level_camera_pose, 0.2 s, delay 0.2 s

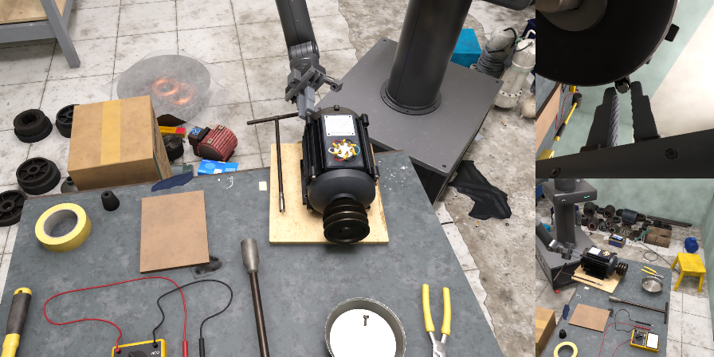R 81 710 771, -3 0 -100, 57 -82 -1, 15. Camera 871, -1 78 62, 100 1 0
R520678443497500400557418499015

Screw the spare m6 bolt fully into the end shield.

R521677443498499400594466498007
